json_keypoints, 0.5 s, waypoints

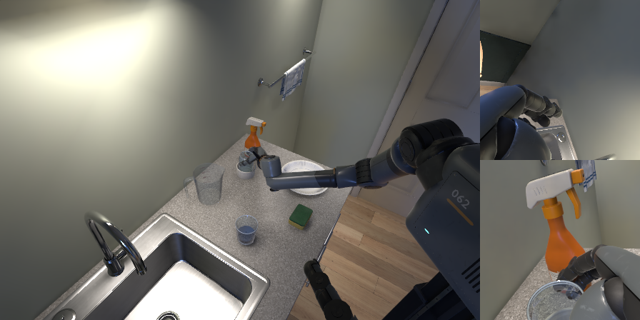R 353 -745 93, 58 -50 -65, -65 -76 0, 61, tips 16 7 124, 27 83 125, 6 86 125, -16 81 121. L 524 79 619, 33 -88 -34, -82 -45 36, 96, tips 17 13 122, 29 -106 124, 6 -107 125, -18 -107 121. Camera 583 168 910, -16 -73 -66, -98 19 3
{"right": {"points": [283.1, -685.3, 170.6, 378.8, -714.1, 92.8, 326.6, -775.5, 93.0], "thumb": [16.4, 7.0, 123.9], "index": [26.8, 82.7, 124.7], "middle": [5.6, 85.6, 124.7], "ring": [-15.7, 81.4, 121.0]}, "left": {"points": [484.0, 184.1, 660.5, 476.1, 52.7, 639.9, 571.1, 104.7, 598.3], "thumb": [16.8, 12.6, 122.0], "index": [29.1, -105.9, 123.5], "middle": [5.6, -106.9, 124.6], "ring": [-18.0, -107.0, 121.0]}}

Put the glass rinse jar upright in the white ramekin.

{"right": {"points": [283.3, -685.5, 169.5, 379.4, -713.5, 91.6, 326.1, -776.2, 91.8], "thumb": [16.0, 5.4, 123.8], "index": [26.8, 83.7, 124.7], "middle": [5.6, 86.5, 124.6], "ring": [-15.7, 83.3, 121.1]}, "left": {"points": [484.3, 184.2, 660.4, 476.4, 52.8, 639.8, 571.4, 104.8, 598.1]}}
